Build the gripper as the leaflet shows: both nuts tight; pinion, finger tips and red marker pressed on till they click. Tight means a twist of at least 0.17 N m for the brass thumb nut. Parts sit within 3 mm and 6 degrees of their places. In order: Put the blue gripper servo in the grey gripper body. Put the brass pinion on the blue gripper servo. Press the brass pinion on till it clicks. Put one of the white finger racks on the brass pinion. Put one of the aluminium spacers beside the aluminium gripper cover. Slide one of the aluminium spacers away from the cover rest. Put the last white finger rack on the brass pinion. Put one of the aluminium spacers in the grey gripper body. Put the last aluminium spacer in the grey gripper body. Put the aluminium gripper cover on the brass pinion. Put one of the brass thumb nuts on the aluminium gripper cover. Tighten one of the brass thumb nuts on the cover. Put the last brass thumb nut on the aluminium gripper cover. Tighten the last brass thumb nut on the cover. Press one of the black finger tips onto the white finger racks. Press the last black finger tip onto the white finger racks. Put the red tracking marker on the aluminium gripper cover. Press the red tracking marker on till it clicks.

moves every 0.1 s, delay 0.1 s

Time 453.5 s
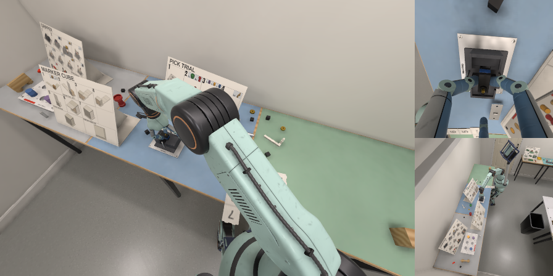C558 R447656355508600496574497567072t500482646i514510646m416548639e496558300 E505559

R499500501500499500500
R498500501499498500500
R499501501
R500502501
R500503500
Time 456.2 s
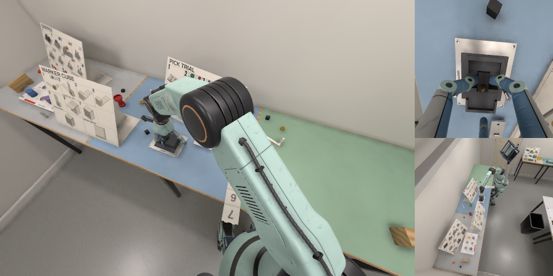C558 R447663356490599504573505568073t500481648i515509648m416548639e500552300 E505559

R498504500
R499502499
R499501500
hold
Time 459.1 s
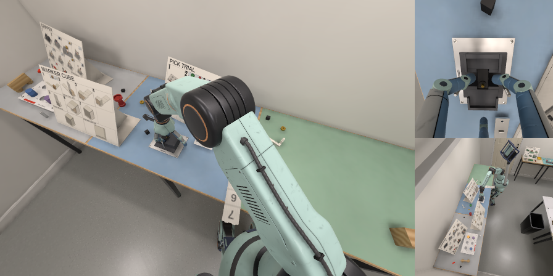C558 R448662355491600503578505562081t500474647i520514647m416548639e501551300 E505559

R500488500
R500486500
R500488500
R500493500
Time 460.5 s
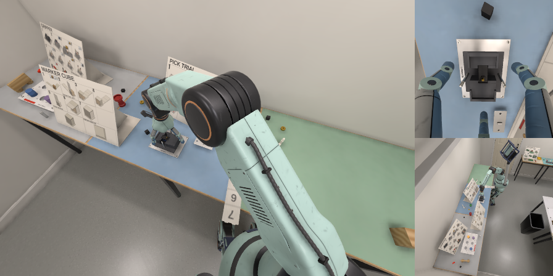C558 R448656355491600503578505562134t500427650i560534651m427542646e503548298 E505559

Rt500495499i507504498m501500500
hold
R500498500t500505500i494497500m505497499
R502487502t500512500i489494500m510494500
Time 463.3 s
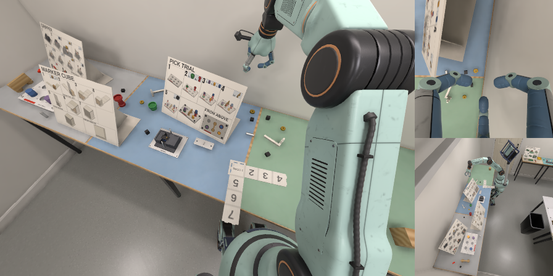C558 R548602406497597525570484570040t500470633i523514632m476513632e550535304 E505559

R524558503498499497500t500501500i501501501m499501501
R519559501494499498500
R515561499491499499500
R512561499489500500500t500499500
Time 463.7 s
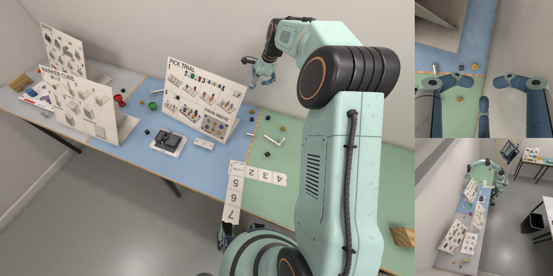C558 R558626407500598519568486572039t500472632i523514632m477514632e554544311 E505559

R510560499489500500500m499500500
R508559498490500500500
R505554498493500500500
R502543499
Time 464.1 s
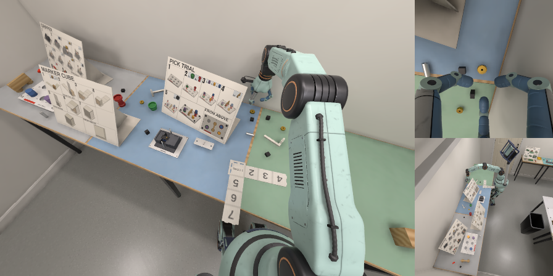C558 R563653406500600503567498574041t500471633i525514633m475514633e556566321 E505559

R501530499499500499500
R500515500
R500505500
hold
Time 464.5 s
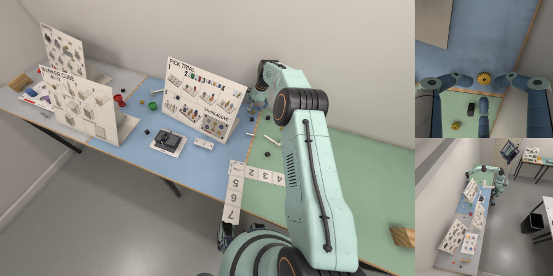C558 R564666405500600500567500574041t500471633i525515633m475514633e557576324 E505559

hold
hold
R501509500
R502517500500500501500
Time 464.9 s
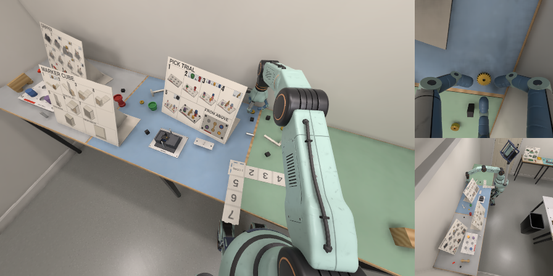C558 R564666405500600500567500574041t500471633i525515633m475514633e557576324 E505559

R501520500
R500515501
R500509500
hold
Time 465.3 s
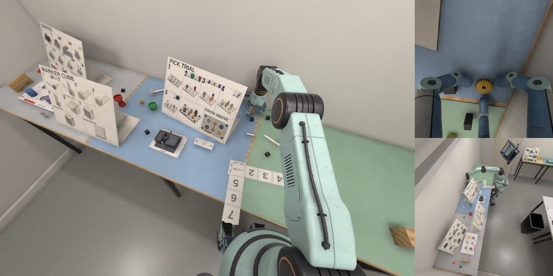C558 R564674405500600500567501574041t500471633i525515633m475514633e557581325 E505559

hold
R500501500
hold
Rt500506500i496497500m504498500
hold
Ri496497500m504498500
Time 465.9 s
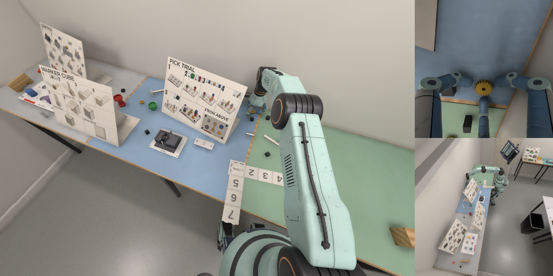C558 R564674406500600500567500574040t500472633i524514633m476514632e557581325 E505559

Rt500503500i496498500m504498500
Rt500502500i496498500m504498500
Rt500503500i496498500m504498500
Rt500503500i496498500m504498500
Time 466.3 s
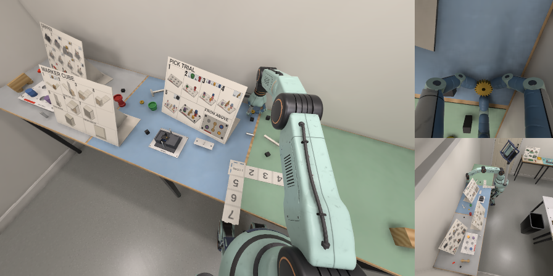C558 R564674406500600500567500574028t500478633i519511632m481511632e557581325 E505559

Rt500504500i500500501m504498500
Rt500499500i499499500m500499500
Rt500501498i496498498m503498498
Rt500502498i495497497m504497497
Rt500504498i495497497
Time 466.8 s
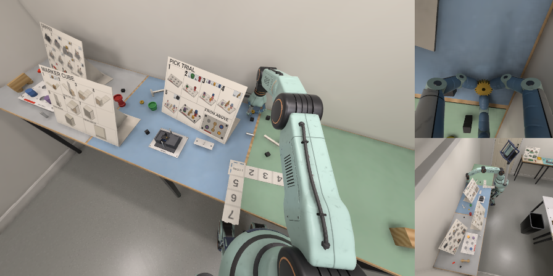C558 R564674406500600500567500574024t500479632i517510632m483510632e557581325 E505559

R500500500
Rm504498498
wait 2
R500487500
R499472501502499500500
R495458503505499499500
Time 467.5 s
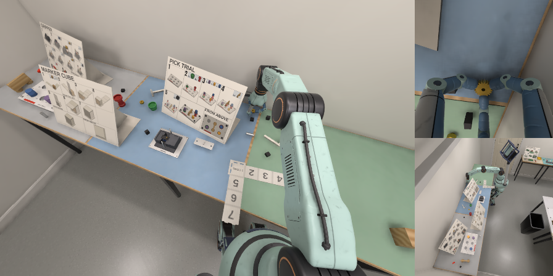C558 R564671405500600500567500574023t500480632i517510632m484509632e557580324 E505559

R492449503508498499500
R488442505512497499500
R485441506514496499500
R482441506513495499500
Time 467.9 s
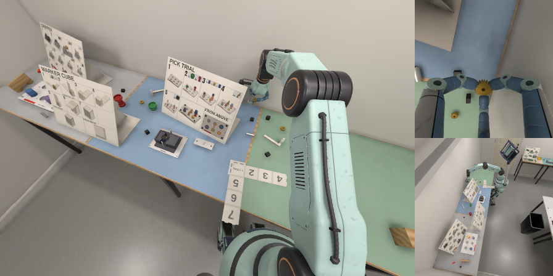C558 R560648408501599515564488576023t500480632i517510632m484510632e555560319 E505559

R481443506511494499500
R479444507507492499500
R476445506504491499500
R472445505503491499500
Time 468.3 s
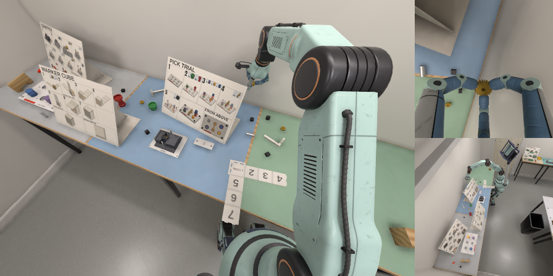C558 R551623411500596529556476579023t500480632i517510632m484510632e551543310 E505559

R469447504503491499500
R465450501502490499500
R461454498500490499500
R456460494500489499500
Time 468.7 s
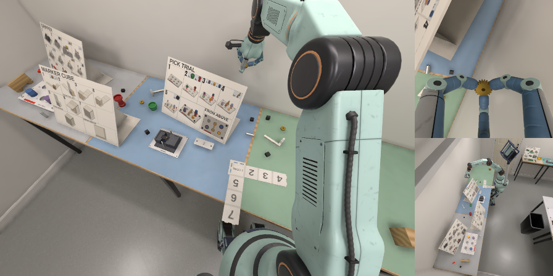C558 R537601412497595532544472585023t500480632i517510632m484510632e546537306 E505559

R451467489500489499500
R447478483500488499500
R446490479500488499500
R446500475500489500500
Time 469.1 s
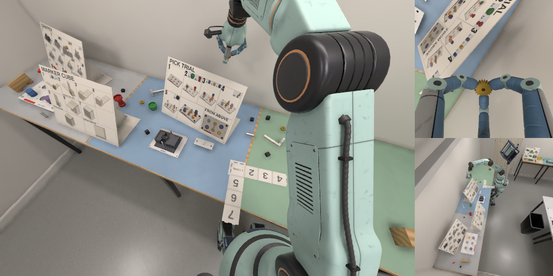C558 R516589406494595532528471592023t500480632i517510632m484510632e538534302 E505559

R447510471500489500500
R451518469500489500500
R454523469500489500500
R457528469499489500500
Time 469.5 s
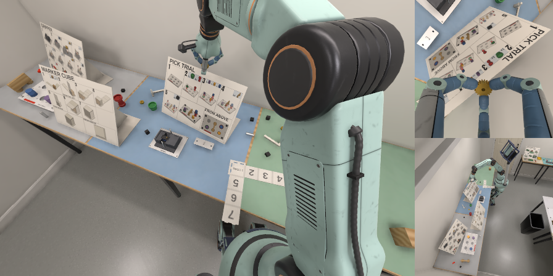C558 R493594394490595531512471595023t500480632i517510632m484510632e531528295 E505559

R459532469499490499500
R461535469498490499500
R462537469497491499500
R465539470497492499500
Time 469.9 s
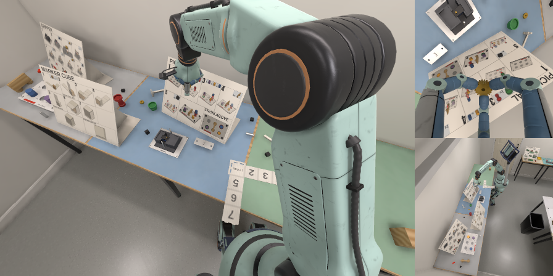C558 R475608380487595527497472596023t500480632i517510632m484510632e525526290 E505559

R466541470496493499500
R468542471493494497500
R469544472490494495500
R470546473489496493500
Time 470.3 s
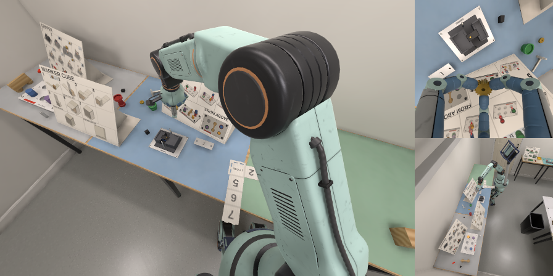C558 R461627367489598518487480597023t500480632i517510632m484510632e517530291 E505559

R472548474488497492500
R476547478490498493500
R481545482493499495500
R489537489496500498500
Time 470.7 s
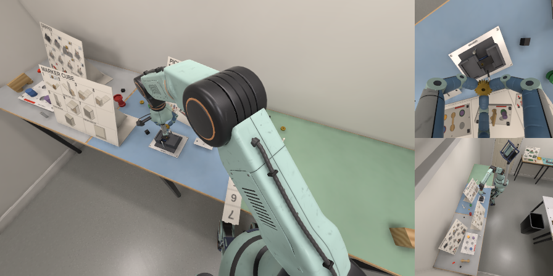C558 R450647357499600502481498598023t500480632i517510632m484510632e504545297 E505559

R496527495
R500515498i496496498m504497498
hold
hold
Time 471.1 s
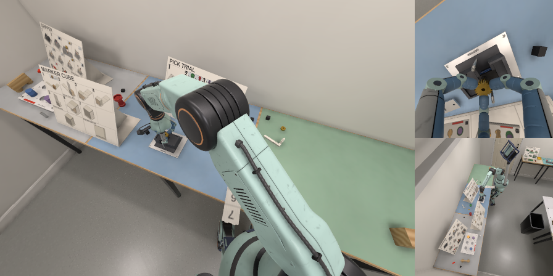C558 R448657354500600500482500598023t500479632i517509632m484509632e499553299 E505559

hold
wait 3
R499501502500501500500
R499503502500502499500
R500503501
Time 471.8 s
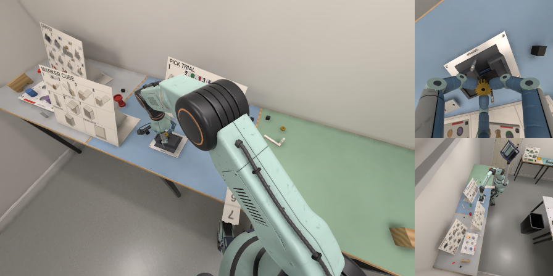C558 R447657355500600500482500598023t500479632i517509632m484509632e499553299 E505559

R500503501
R500507501
R500511500
R500510500
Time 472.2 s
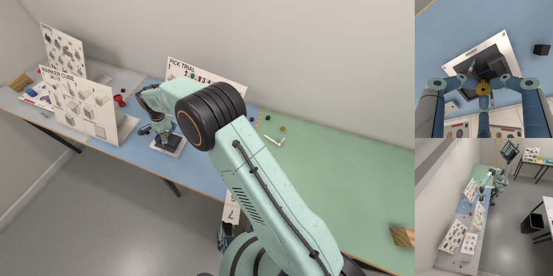C558 R447660355501600500483500599023t500479632i517509632m484509632e498555300 E505559

R500507500
R500504500
R500503500
hold
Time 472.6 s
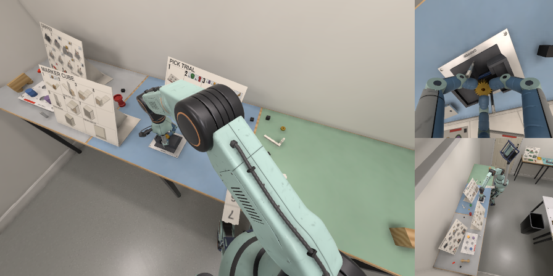C558 R447663355501600500483500599023t500479632i517509632m484509632e498556300 E505559

hold
Rt500502499i496498498m503498498
Rt500501500i499499500m501499500
Rt500499500i501500500m499501500
Rt500497500i503502500m497502500
R500501500t500495500i504503500m496503500
Rt500494500i506504500m494503500
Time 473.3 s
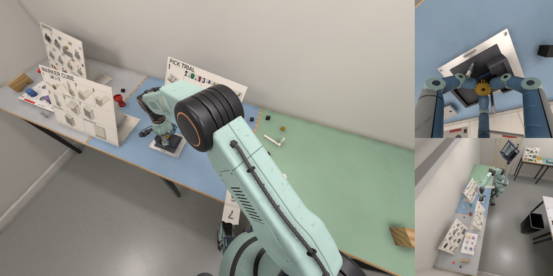C558 R447663355501600500483500599027t500477633i519510633m482510632e498557300 E505559

Rt500497500i504503500m496502500
hold
R500499500
R500493499501500501500
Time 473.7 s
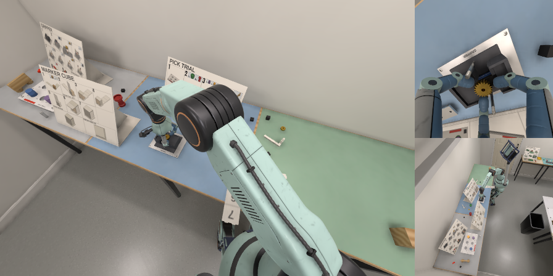C558 R447663355501600500483500599037t500473633i523513633m478513632e498557300 E505559

R500487499
R500490499
hold
hold
